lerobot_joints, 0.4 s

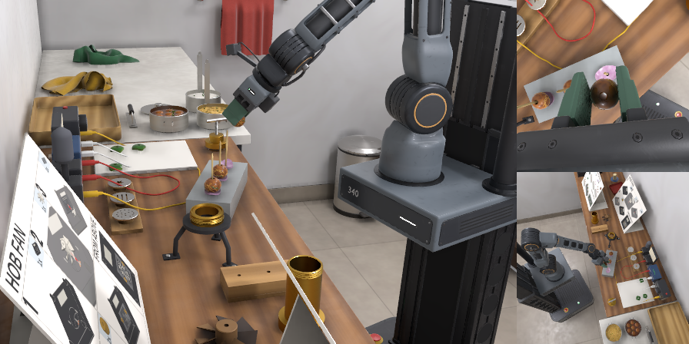R joints 19 -3 134 123 -26 84, 411 -193 173, 37 -52 -77, -82 -58 -1, 30. Torso joints 484. Base. Camera 1089 912 576, -52 -77 -38, -84 55 3
{"j1.pos": 18.9, "j2.pos": -3.1, "j3.pos": 134.2, "j4.pos": 122.9, "j5.pos": -25.9, "j6.pos": 83.8, "grip.pos": 32, "t1.pos": 484.2, "forward.pos": 0.0, "left.pos": 0.0, "turn_left.pos": 0.0}

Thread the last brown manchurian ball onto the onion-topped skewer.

{"j1.pos": 21.2, "j2.pos": 0.1, "j3.pos": 131.5, "j4.pos": 122.8, "j5.pos": -24.2, "j6.pos": 82.4, "grip.pos": 29, "t1.pos": 484.2, "forward.pos": 0.0, "left.pos": 0.0, "turn_left.pos": 0.0}
